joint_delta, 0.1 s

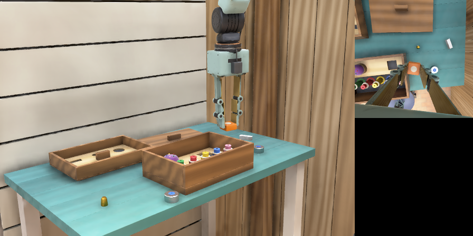R joints 72 44 99 -2 36 -8, 277 -769 133, -1 -2 -100, -89 -46 2, 43. Torso joints 178. Base. Camera 442 604 484, 1 -97 -24, -100 0 -2

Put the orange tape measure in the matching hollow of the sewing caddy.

R464493523517490470490 B500500500
